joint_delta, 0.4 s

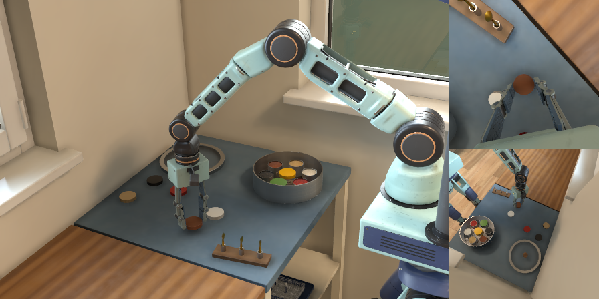R joints -12 51 2 85 -2 43 44, 582 135 43, 0 0 -100, 49 87 1, 50. Torso joints 380. Base. Camera -254 1245 990, 48 -74 -47, -85 -52 -5

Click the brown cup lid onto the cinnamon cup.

R608434517581489492407491
